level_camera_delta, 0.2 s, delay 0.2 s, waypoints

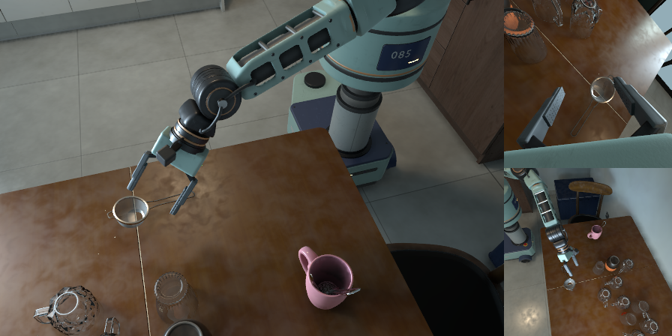R -185 651 429, -53 74 -42, -85 -42 32, 80. Camera 772, 0 80 60, 100 0 0

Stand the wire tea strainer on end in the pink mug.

R458509518481528479500
